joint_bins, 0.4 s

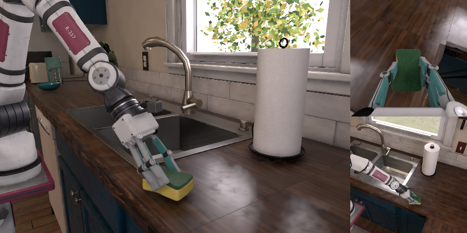R joints 59 19 -3 119 -31 4 -146, 579 -516 969, 26 -57 -78, -91 -42 1, 49. Torso joints 337. Camera 306 -982 1228, 52 82 -24, 84 -54 -2

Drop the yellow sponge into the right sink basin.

168 107 197 132 142 150 96 102 128
